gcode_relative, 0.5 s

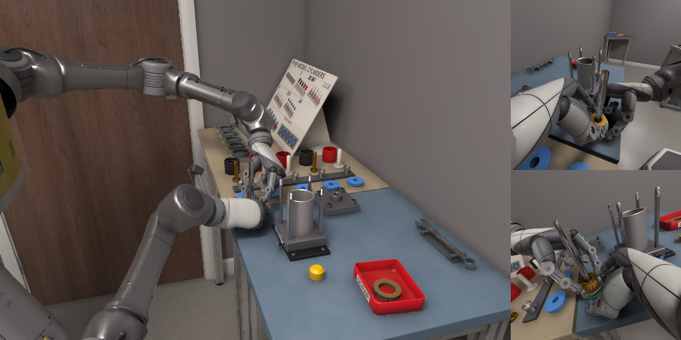R 619 50 16, 31 75 -59, 92 -39 0, 26, tips 14 21 134, 17 78 135, 7 48 68, -11 47 60. L 622 55 48, -51 -34 -79, -55 83 -1, 17, tips 15 -27 134, 16 -73 135, 7 -48 68, -11 -47 60. Base. Camera 444 -740 500, 21 89 -42, 97 -24 -2

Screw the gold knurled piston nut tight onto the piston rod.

T1 G91 G1 X-0.1 Y-0.1 Z0.1 A0.0 B0.0 C0.0 S11.3
T2 G91 G1 X-0.3 Y-0.7 Z0.2 A-0.1 B0.0 C-6.7 S2.6
T2 M100 (thumb) -0.4 2.5 0.6
T2 M100 (index) 0.2 -1.0 0.2
